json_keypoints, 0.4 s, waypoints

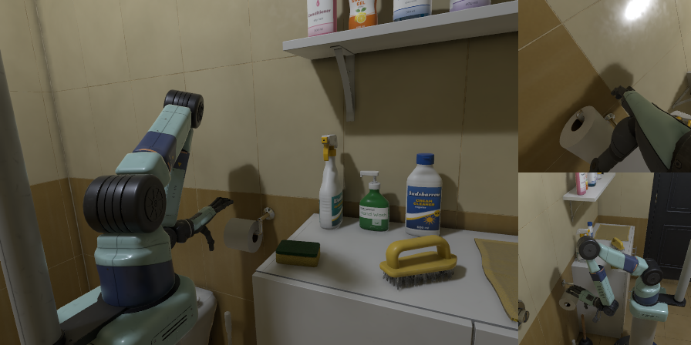R 437 85 764, 72 -34 -61, 65 0 76, 96, tips 15 -36 107, 21 129 107, 4 130 109, -13 130 105, -30 122 88. Camera -369 -526 1148, 85 48 -20, 48 -88 -6
{"arm": {"points": [351.2, 125.9, 837.2, 400.0, 85.2, 720.0, 474.9, 85.2, 808.6], "thumb": [15.2, -35.8, 106.7], "index": [21.1, 129.5, 107.5], "middle": [3.8, 129.7, 108.7], "ring": [-12.7, 129.7, 105.2], "little": [-29.6, 121.7, 87.6]}}

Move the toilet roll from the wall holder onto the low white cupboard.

{"arm": {"points": [404.0, 99.5, 784.6, 452.8, 58.7, 667.4, 527.7, 58.8, 756.0], "thumb": [15.0, -27.1, 114.1], "index": [21.0, 119.9, 115.1], "middle": [3.8, 120.3, 115.8], "ring": [-12.6, 121.9, 112.5], "little": [-28.6, 118.0, 91.3]}}
